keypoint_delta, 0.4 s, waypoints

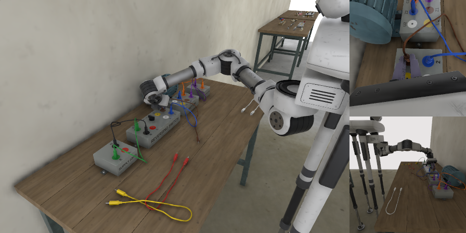R -62 561 1029, 20 71 67, 96 1 -28, 12. Base. Camera 646, 0 52 86, 100 0 0

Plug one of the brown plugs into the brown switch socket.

R499521501512501495489501502 B500500500
